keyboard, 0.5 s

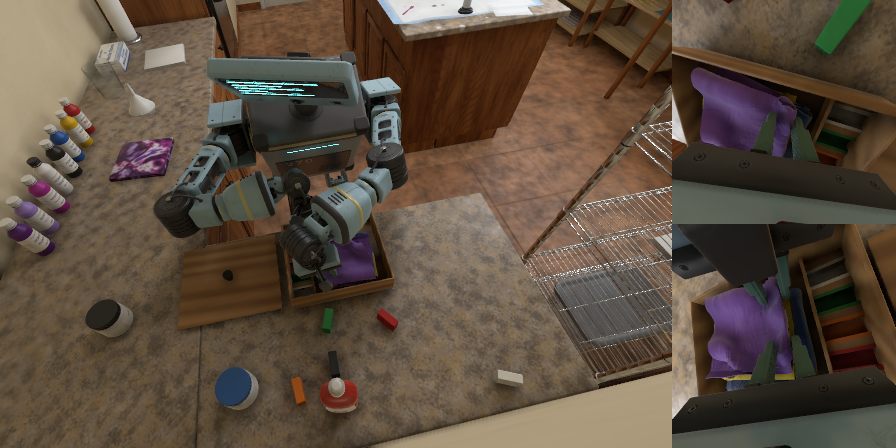R -78 793 470, 29 81 -50, -96 24 -17, 22. L -62 796 391, 22 97 12, -96 24 -17, 22. Base. Camera 1763, -4 82 57, 100 5 0

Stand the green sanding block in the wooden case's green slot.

R> a2 r38 w2 k1 j7 L> a3 r39 s3 k1 j6
